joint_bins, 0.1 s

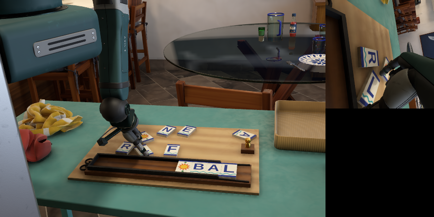R joints -25 92 102 -59 -41, 455 171 32, 38 -26 -89, 56 83 0, 52, tips 15 1 124, 15 93 126, 6 43 74. Torso joints 943. Base. Camera -256 -573 590, 68 62 -39, 65 -76 -7

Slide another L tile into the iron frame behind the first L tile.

128 130 126 128 128 138 128 128 128 128 128 128 128 128 128 128 128 128 128
